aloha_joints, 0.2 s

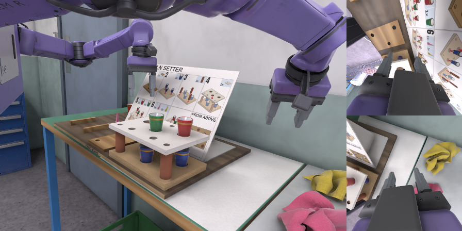R joints 105 43 64 59 -28 -69 -31, 697 -288 186, 33 45 -83, 80 -60 0, 52. L joints 76 41 113 105 45 123 -77, 482 117 180, -1 -13 -99, 99 -12 1, 60. Torso joints 748. Base. Camera 246 -637 307, 42 87 -25, 91 -42 6
[1.333, 0.710, 1.968, 1.833, 0.780, 2.152, -1.349, 0.64, 1.840, 0.749, 1.110, 1.028, -0.485, -1.197, -0.540, 0.56, 0.748, 0.000, 0.000, 0.000]

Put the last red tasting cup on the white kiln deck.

[1.302, 0.911, 1.990, 1.919, 0.808, 2.155, -1.460, 0.64, 1.842, 0.749, 1.109, 1.029, -0.486, -1.197, -0.538, 0.56, 0.748, 0.000, 0.000, 0.000]
